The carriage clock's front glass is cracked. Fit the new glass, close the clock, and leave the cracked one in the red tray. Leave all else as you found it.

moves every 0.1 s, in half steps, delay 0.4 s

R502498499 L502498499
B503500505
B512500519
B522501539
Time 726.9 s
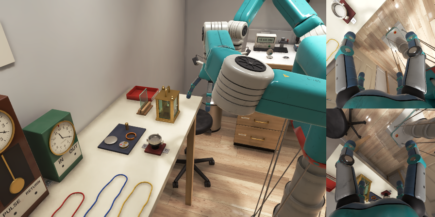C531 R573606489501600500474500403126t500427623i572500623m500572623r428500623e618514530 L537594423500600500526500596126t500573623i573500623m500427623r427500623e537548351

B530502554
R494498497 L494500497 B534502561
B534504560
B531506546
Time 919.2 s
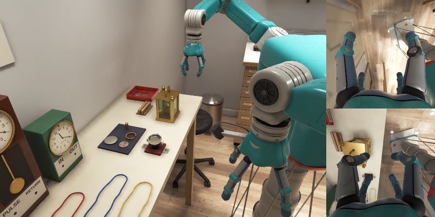C531 R531593484499600500555501417068t500459623i540500623m500540623r460500623e570530543 L545594331501600500460500592126t500573623i573500623m500427623r427500623e589544273

hold
hold
hold
hold
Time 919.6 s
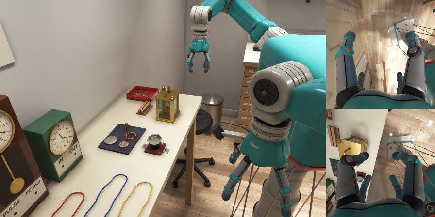C531 R535591486500600500564500423071t500458623i542500623m500542623r459500623e576531546 L544594331501600500460500592126t500573623i573500623m500427623r427500623e589544273

hold
hold
hold
hold
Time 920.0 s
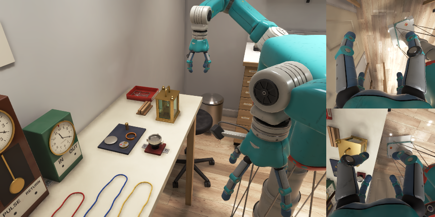C531 R535591486500600500564500423071t500458623i542500623m500542623r458500623e576531546 L545594331501600500460500592126t500573623i573500623m500427623r427500623e589544273

hold
hold
hold
hold
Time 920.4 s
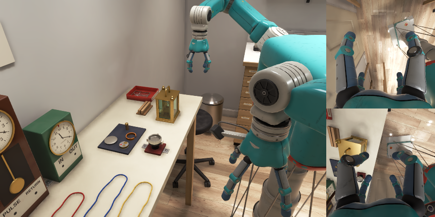C531 R535591486500600500564500423071t500458623i542500623m500542623r458500623e576531546 L544594330501600500460500592126t500573623i573500623m500427623r427500623e589544273

done
